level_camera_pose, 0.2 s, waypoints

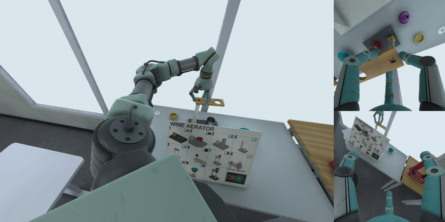R 433 249 -194, -2 42 91, 100 5 -1, 142, tips 0 -82 147, 71 41 147, -71 41 147. L 191 469 574, 1 100 0, -99 1 12, 55, tips 0 32 146, 31 -19 146, -32 -19 146. Base. Head 63 44. Camera 687, 0 70 72, 100 0 0
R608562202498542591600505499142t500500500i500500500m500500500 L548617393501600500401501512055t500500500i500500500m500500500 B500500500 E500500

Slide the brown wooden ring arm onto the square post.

L548618394501600500401501512040t500489497i478508492m523507493
